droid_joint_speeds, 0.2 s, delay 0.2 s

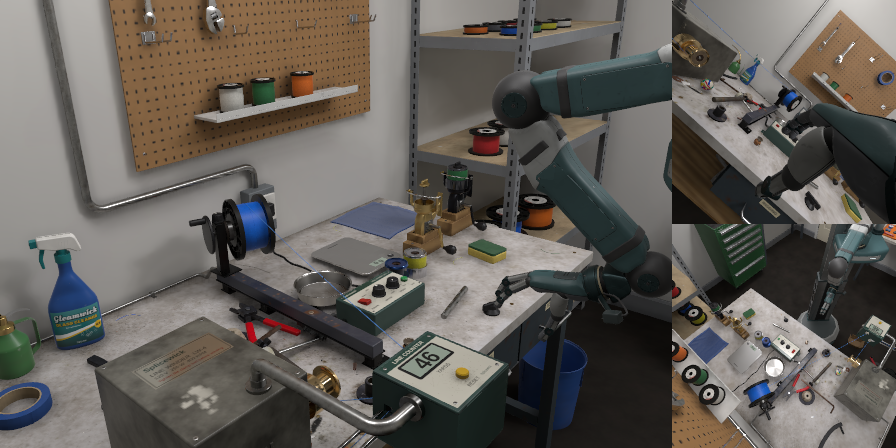R joints 32 94 133 -112 3, 321 -145 959, 41 -22 -89, 73 -51 46, 84, tips 15 -3 124, 21 95 126, 4 97 125. Torso joints 936. Base. Camera 649 827 1546, 1 -93 -37, -100 0 -3

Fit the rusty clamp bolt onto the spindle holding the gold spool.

[0.00, -0.51, -0.29, 0.98, -0.07, 0.49, 0.000, 0.031, 0.002, 0.000, -0.034, -0.001, 0.000, -0.031, 0.000, 0.000, 0.000, 0.000, 0.00]
